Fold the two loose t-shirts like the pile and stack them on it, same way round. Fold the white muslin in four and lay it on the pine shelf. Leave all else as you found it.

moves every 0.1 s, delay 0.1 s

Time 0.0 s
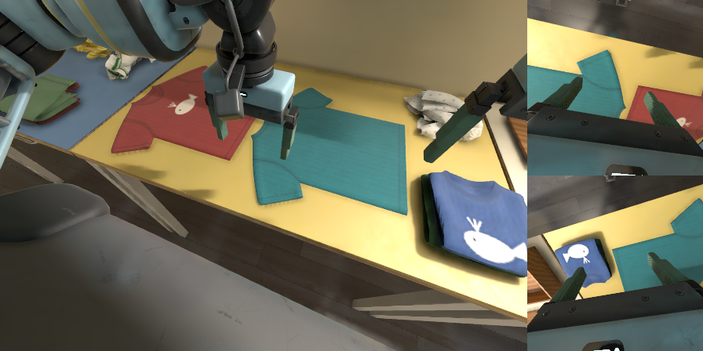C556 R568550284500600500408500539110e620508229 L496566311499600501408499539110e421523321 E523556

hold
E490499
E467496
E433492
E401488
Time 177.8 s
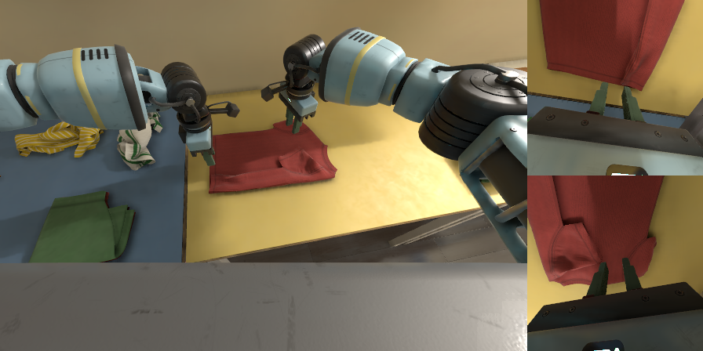C558 R523611363500600505453495588026e572546301 L464612333500600500514500401026e401537293 E500558

hold
hold
B501496502
L500500500 B502490505
R501501501500500501500 B503482509
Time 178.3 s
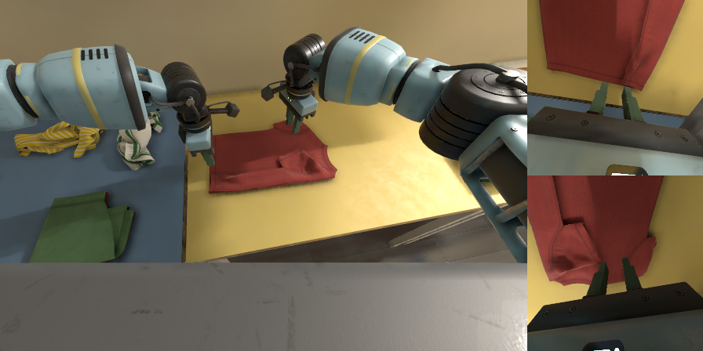C558 R523611363500600505453495588026e573546302 L464612333500600500514500401026e402537293 E500558

B504476512
B505471515
B505468516
B505467517
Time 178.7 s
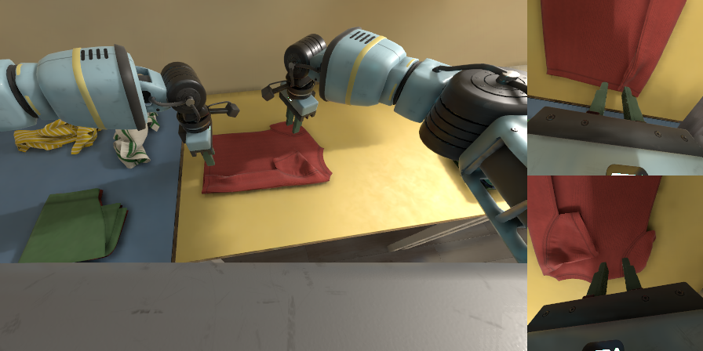C558 R523611363499600505453495588026e574546302 L464612333500600500514500401026e402537293 E500558

B506467517
B506469517
B505473515
B504478512
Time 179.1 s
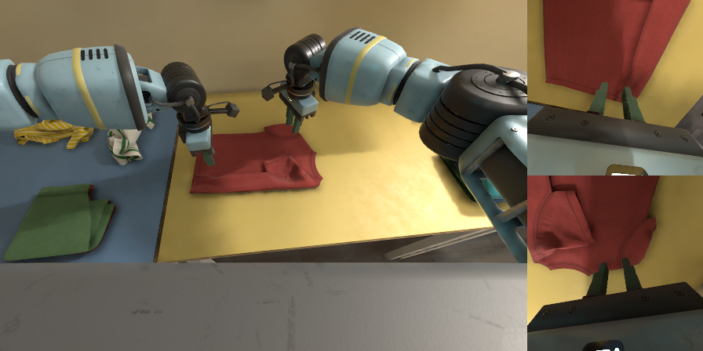C558 R523611363499600505453495588026e573546302 L464612333500600500514500401026e402537293 E500558

B503484508
B501490505
B503496504
B513496510
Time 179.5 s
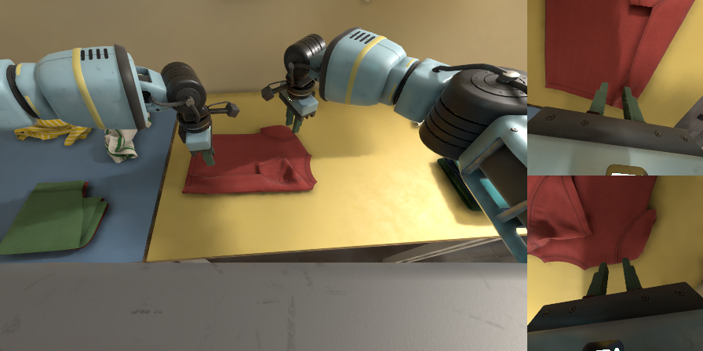C558 R523611363499600505453495588026e572546301 L464612333500600500514500401026e401537293 E500558

B527493520
B537490528
B537489528
B526492520
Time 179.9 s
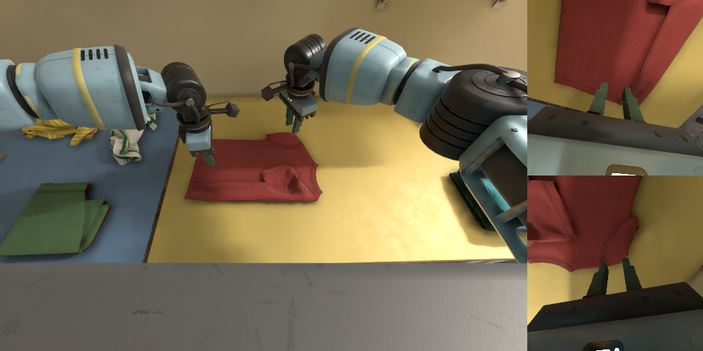C558 R523611363499600505453495588026e572546303 L464612333500600500514500401026e401537294 E500558

hold
hold
hold
hold
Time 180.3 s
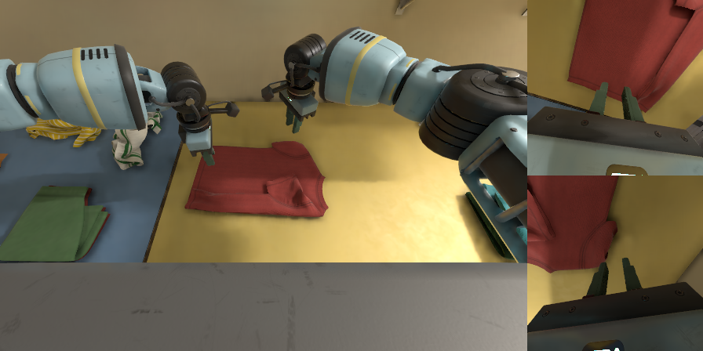C558 R523611363499600505453495588026e572546301 L464612333500600500514500401026e401537294 E500558

hold
hold
hold
hold
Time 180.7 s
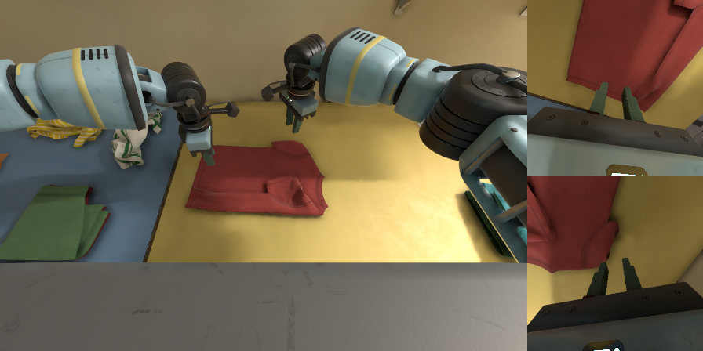C558 R523611363499600505453495588026e572546301 L464612333500600500514500401026e401537293 E500558

hold
R500502500499503500500 L498501506500502500500
R501503498498507500503 L495502512499504500503
R501505497498510500500 L493504517499505500500
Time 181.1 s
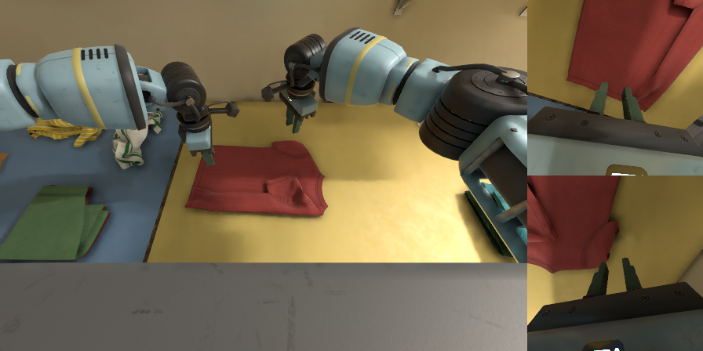C558 R523612363499600504456496589026e572546301 L463612334500600500512500401026e402538294 E500558

R501507498498512500500 L492505520499506500504
R501508497497514499500 L491505523499507500500
R501508496496515499500 L490506525499507500500
R501508496496516500500 L490508526499507500500
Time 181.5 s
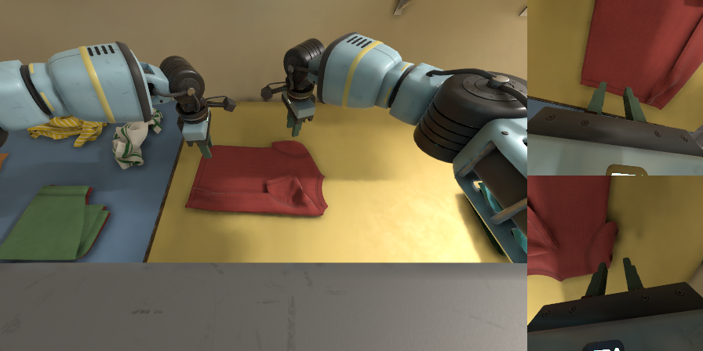C558 R523615362500600500473500596029e570548301 L459614343500600497503497400031e405540295 E500558

R501508497497516500504 L491510525500506500503
R501507497497514500500 L493512522500504500500
R501506497497513500500 L496515518500503500500
R501506498498511499500 L499515514
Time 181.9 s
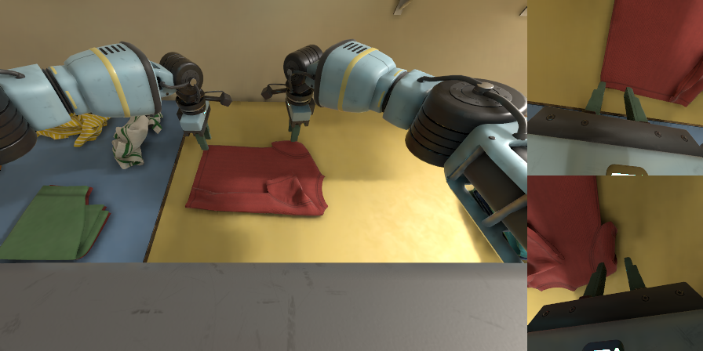C558 R524618360500600495496505600033e569550301 L456619354500600496495496400034e411545298 E500558

R501504498498508499500 L500512510
R501502499499504500500 L500506505
hold
hold
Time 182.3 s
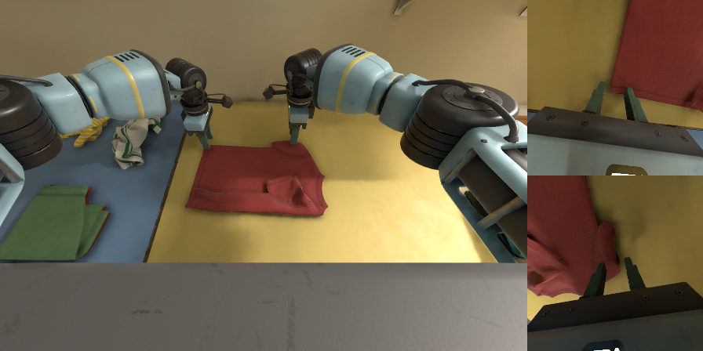C558 R524619360499600493506507600033e568551301 L456623357500600496494496400034e414547298 E500558

hold
R500502500 L500502500
R500505499 L500504500
R500507499 L500505499
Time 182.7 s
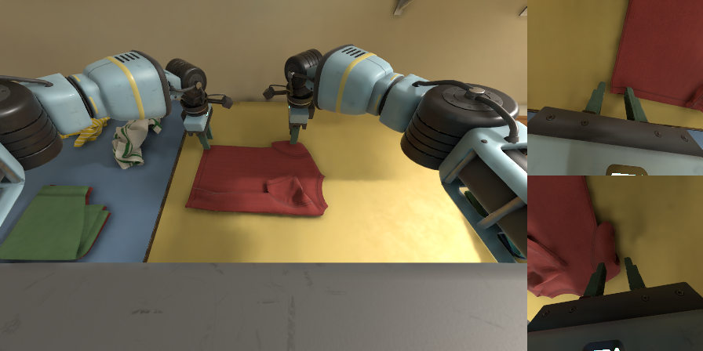C558 R524620360499600493505507600033e568551301 L456624357500600496494496400034e414547298 E500558

R500509499 L500505499
R500510499 L500506499
R501510499 L500507499
R501510499 L500506499
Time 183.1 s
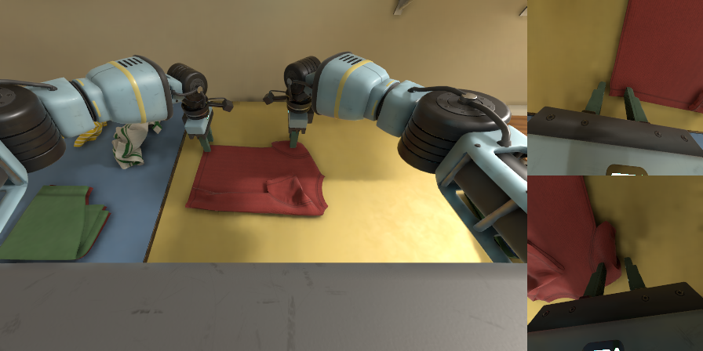C558 R524624359499600493505507600033e568553300 L456626357500600496494496400034e414549298 E500558

R501509499 L500505499
R500507499 L500505499
R500506500 L500504500
L500502500
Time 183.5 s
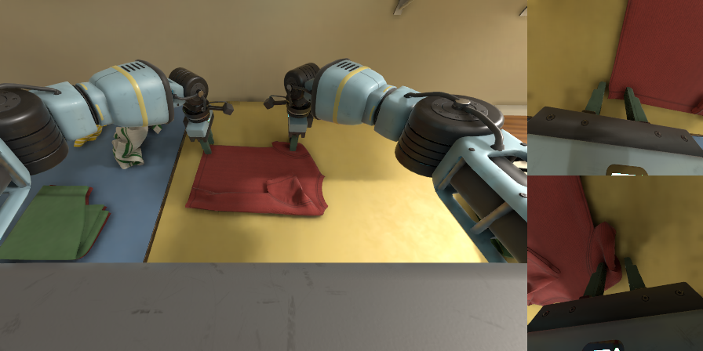C558 R525627359499600493505507600033e567555300 L456628356500600496494496400034e414550298 E500558

hold
hold
hold
R500501500 L500501500
R500502500 L500502500
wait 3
R500502499500500500496 L500502499500500500496
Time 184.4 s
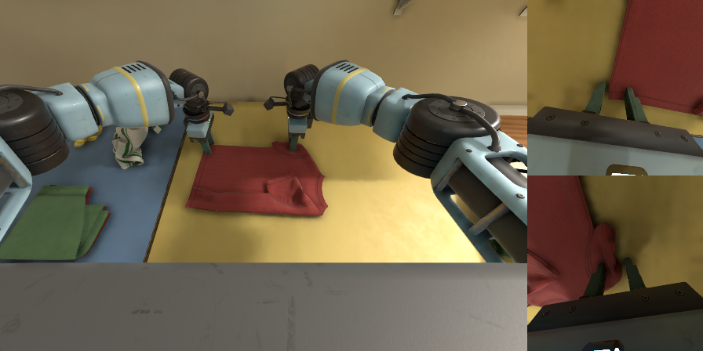C558 R525628359499600493505507600033e567556300 L456629356500600496494496400034e415550298 E500558

R500502498500500500492 L500502498500500500491
R500502497 L500502498
R500502498500501500494 L499502498500500500494
R500502498 L499502497
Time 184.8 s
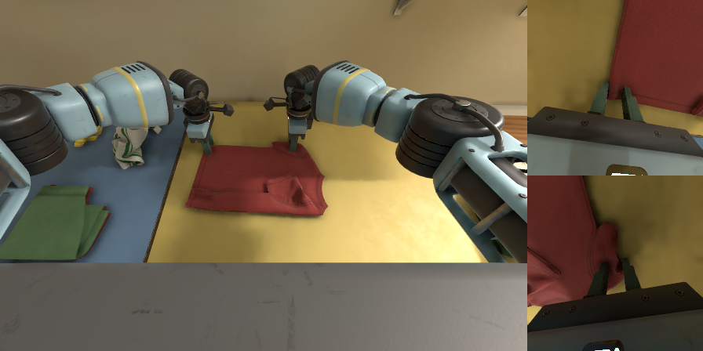C558 R524628358499600493505507600020e568556300 L456629356500600496494496400020e414550298 E500558

R500503498500500500496 L499502498500500500497
R500502497 L500502497
R501502497500500499495 L500502497500500500495
R500503497 L499502497
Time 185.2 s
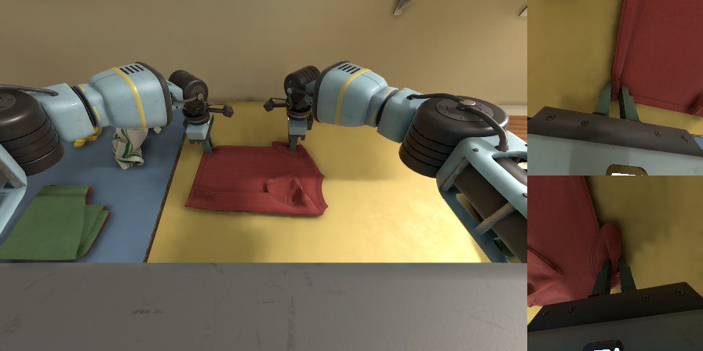C558 R524628357499600493506507600011e569555300 L456629354500600496494496400011e413550298 E500558

R500503498500500500494 L499502498500500500494
R500503497500500500494 L499502497500500500494
R501503497 L500503497
hold
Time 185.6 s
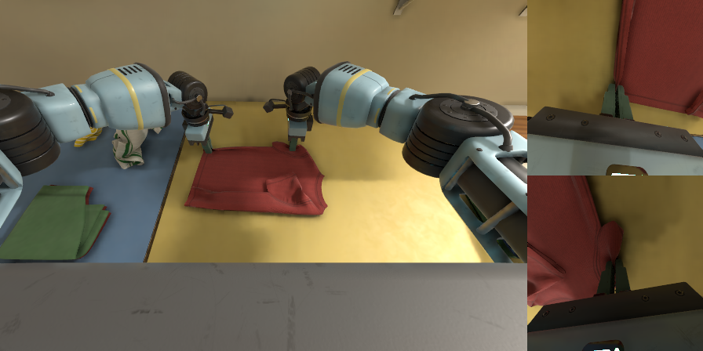C558 R524628356499600493506507600004e571555300 L456629353500600497494497400003e411550297 E500558

R500503498 L500502498
R500503499500500500490
hold
hold
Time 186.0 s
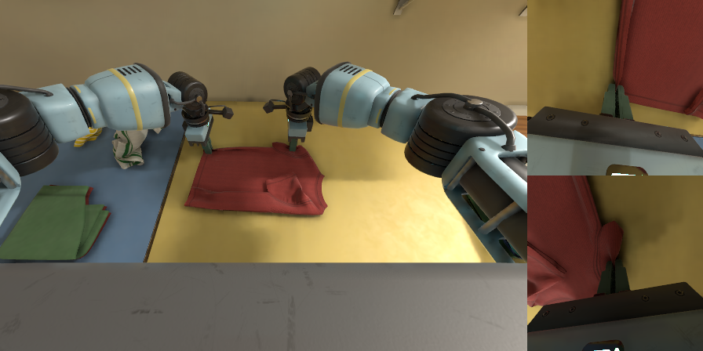C558 R524628356499600493506507600004e571555300 L456628353500600497494497400003e411550297 E500558

R501500499 L499501499
R501497499 L499499499500500500500
R500494499501500500500 L499497499501500500500
R500491498502500500500 L500495499502499500500
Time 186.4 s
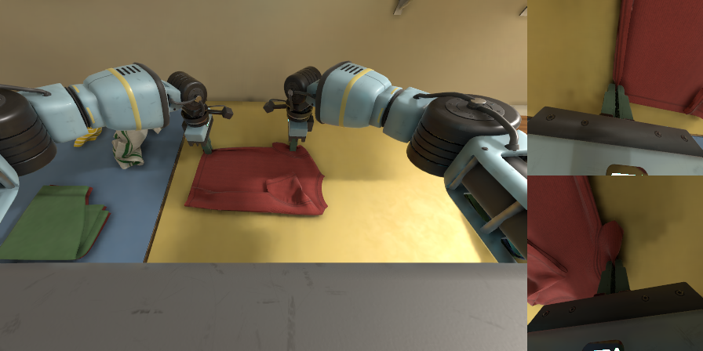C558 R524626355499600494506506600004e573554300 L456628352500600497494497400003e410549297 E500558

R500488496503500500500 L500494498502499500500
R500487495503500499500 L500493497502500500500
R500488493503500500500 L500492496503500500500
R499488491503500500500 L499492494504500500500e490490497
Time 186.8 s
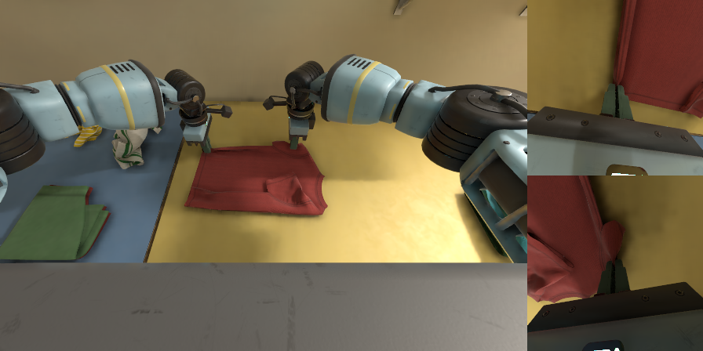C558 R524621353500600498505502600004e578551300 L456625351500600501494501400003e407547296 E500558

R499486488504500500500 L499492493504500500500
R499487486505500500500 L499492492504500500500
R499489483506500500500 L499494490505500499500
R499489482506500499500 L500494490505500499500
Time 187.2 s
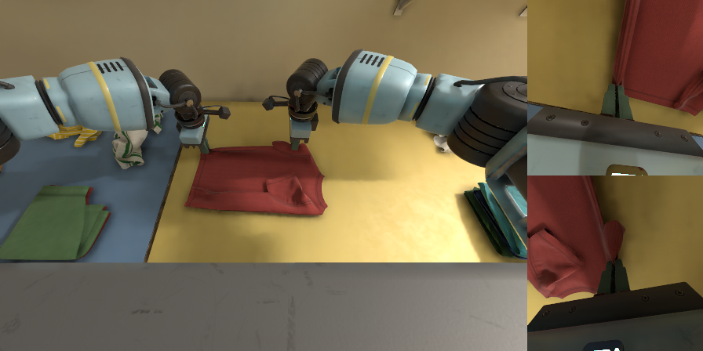C558 R524617348500600505505495600004e584548299 L455622348500600507494507400003e403544295 E500558

R499492480506501499500 L499495488505500500500
R499494479506501500500 L499496487506500500500
R498497478506500500500 L499497487506500500500
R498498478506500499500e510493497 L499498488506500500500
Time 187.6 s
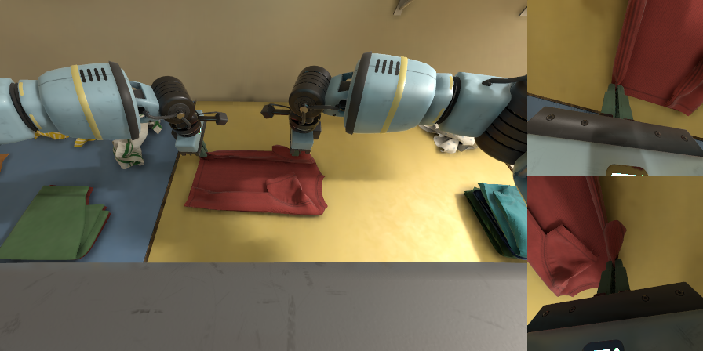C558 R523613338501599515506485599004e592544297 L455620342501599517495517402003e396541291 E500558

R499501480506500499500 L499501489506500499500
R499504481506500500500 L500503489505500499500
R499507483506500500500 L499504489505500500500
R499508485505500500500 L500504490505500500500
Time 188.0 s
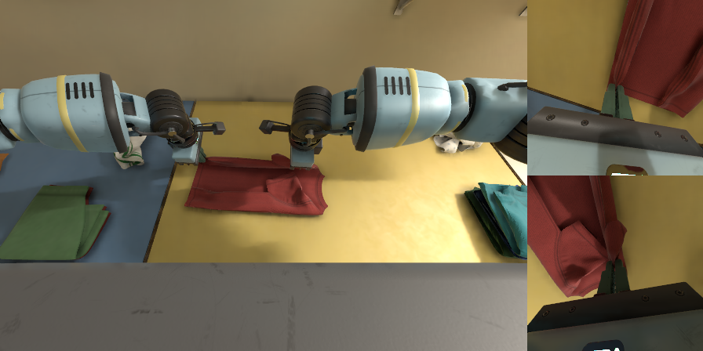C558 R523614330501597523506477597004e595543296 L455620338502597524495524403003e392541288 E500558

R499509487505500500500 L500505492504500500500e497499498
R499510489504500499500 L500505494503500500500
R500511492504500499500 L500506496503500500500
R499510494503500500500 L500506497503500499500
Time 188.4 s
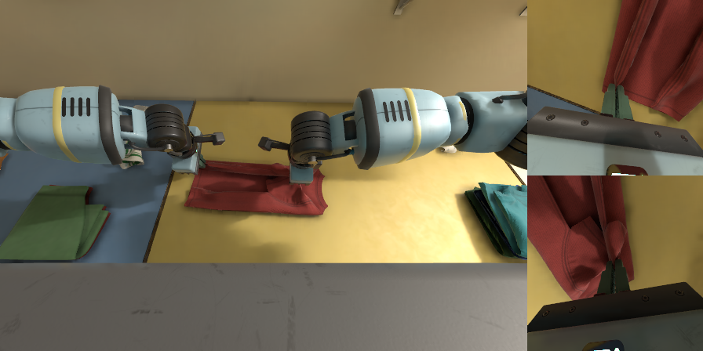C558 R523618324502595531506469595004e595545295 L455622335502595531495531405003e390541287 E500558

R499510496502500500500 L500506497502500500500
R500509497502500500500 L499505498502500500500
R500508499502500500500 L499505499
R500507499 L499504500501500500500
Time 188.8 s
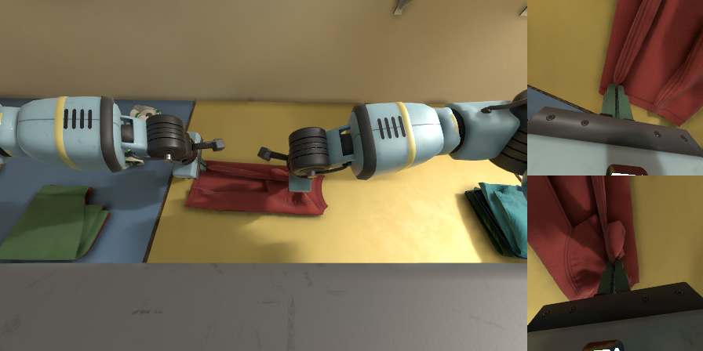C558 R522622323502594533506467594004e595548295 L455625334502594533495534406003e389543286 E500558

R500504500 L500502500
hold
R501500500501500500500
hold
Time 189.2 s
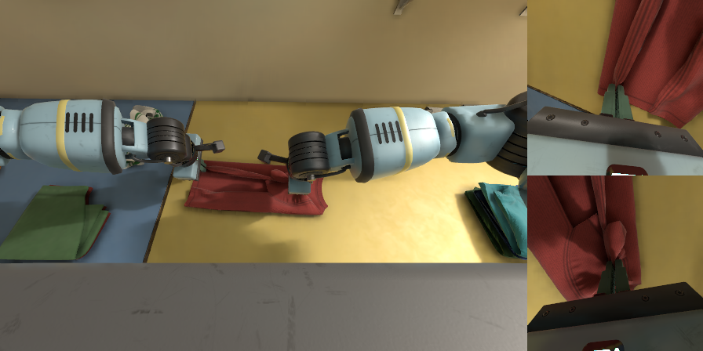C558 R523623323502594534506466594004e595549295 L455625334502594534495534406003e389543286 E500558

R500500500
hold
R500500501500500500510 L500500500500500500511
R499500500
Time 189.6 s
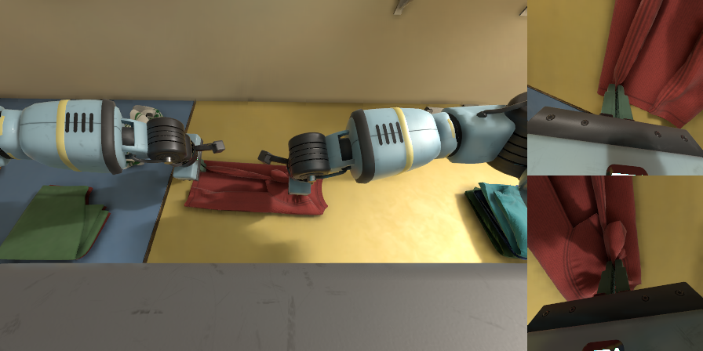C558 R523623323502594534506466594013e595549295 L455625334502594534495534406008e389543286 E500558

R498499500499500500511 L500500500499500500514
R499499500493500500500 L500500499497500500500
R500499501488500500504 L500500498494500500504
R500499501485500501500e498496501 L500501496491500501500
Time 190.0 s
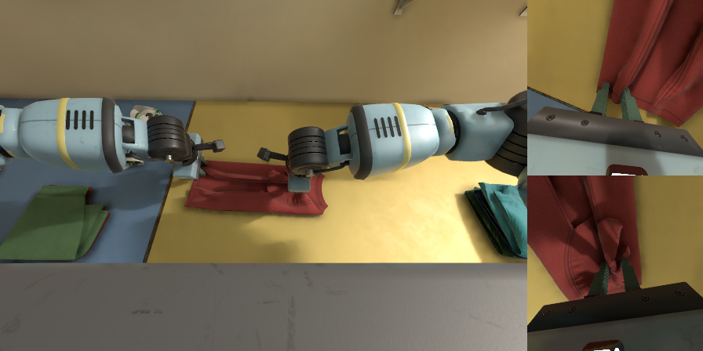C558 R522623323502596528506472596028e595549295 L455625333502595531495531405026e390543286 E500558

R500499500484500501500 L500502494489500501500
R500500497484500501500 L500502492488500501500
R499501493484500501500 L499501490487500501500
R499501490485500501500 L499500489487500500500
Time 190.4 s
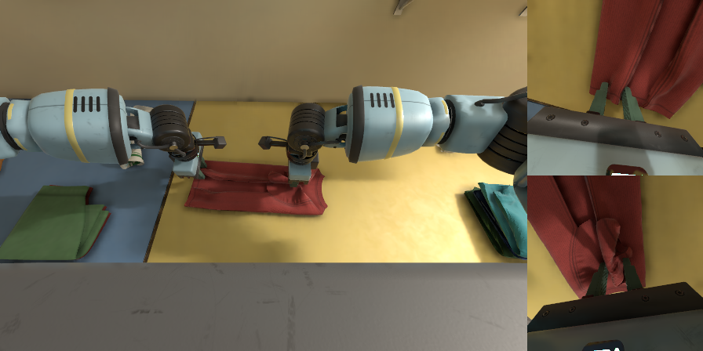C558 R522623322500600502506498600028e593549296 L454626330500599512494512401026e392543288 E500558

R499501487486500501500 L500499488489500500500
R499501484488500501500 L500497488493500500500
R499500482491500501500 L499493489496500500500
R500499481 L499485490
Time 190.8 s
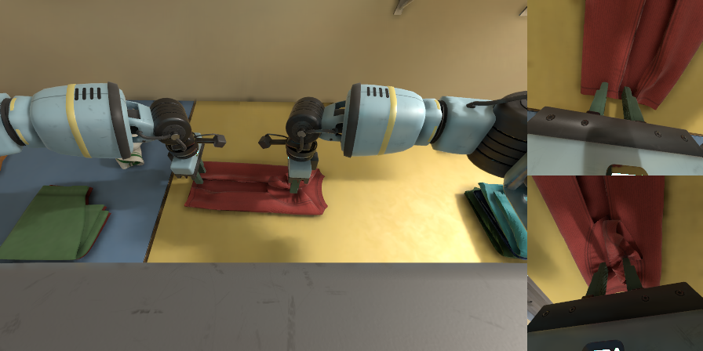C558 R521623316499599485506515599028e592551296 L454625325501600501494501400026e393543289 E500558

R499499481 L499477491
R499499482 L500470494e496482497
R499499482e503497499 L500471497
R499498482e503496499 L500482499
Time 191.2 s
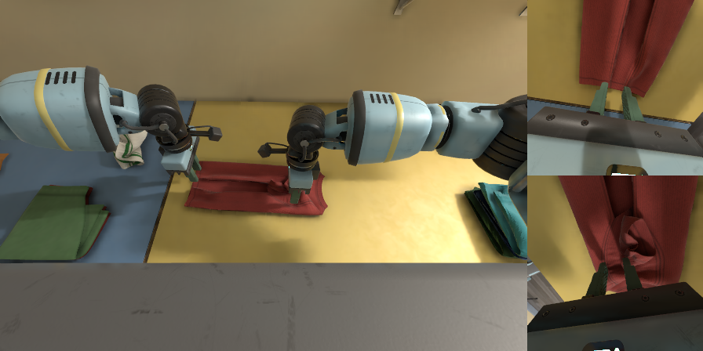C558 R521623307499599483506517598028e594551295 L454613322501600500494500400026e390535287 E500558

R499496482e503497499
R499493484501500500500e505496499
R499487487504500500500
R499481490507500500500
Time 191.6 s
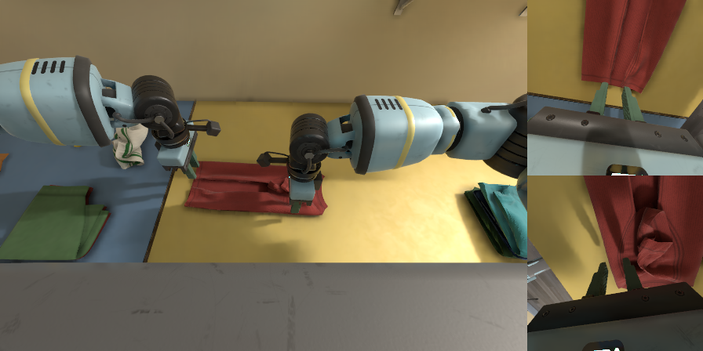C558 R521620300499599486506514599028e596548295 L454612322500600500494500400026e390535286 E500558

R499477494508500499500
R500477498509500499500
R500480500508500500500
R500489500505500500500
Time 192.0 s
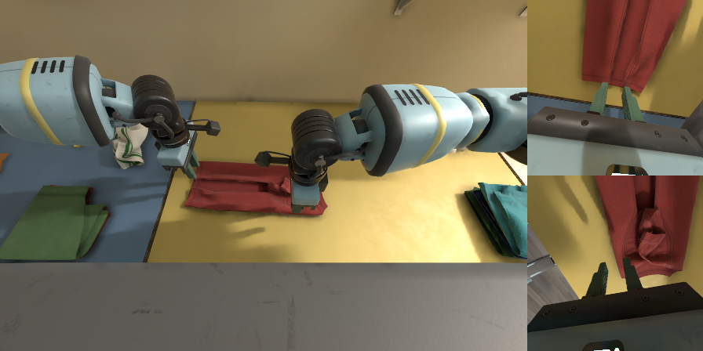C558 R521611299500600497506503600028e597543295 L454612322501600500494500400026e390535286 E500558

R500497500
hold
hold
R499500506
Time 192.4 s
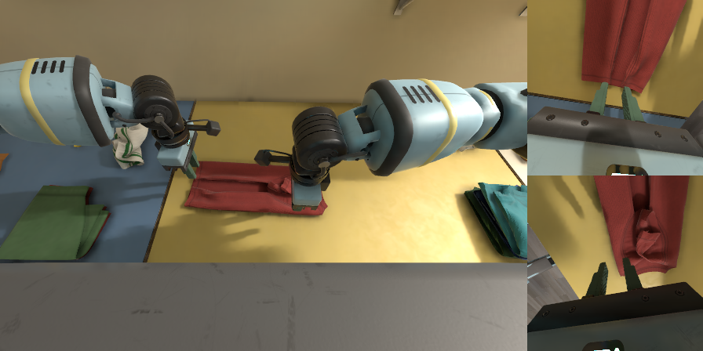C558 R521609299500600500506500600028e597542295 L454612322500600500494500400026e390535286 E500558

R499501513502500500495
R499501519503500500500
R499501522503500499494
R498501526504500499500
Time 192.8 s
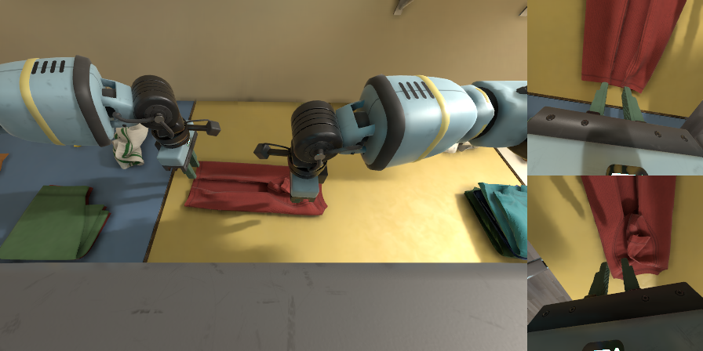C558 R520610306500600503506497600019e596542295 L454612322500600500494500400026e390535286 E500558

R498502529505500500495e495497502
R498503532505500500500e492497503
R498503533505500500495
R498505533504500500500
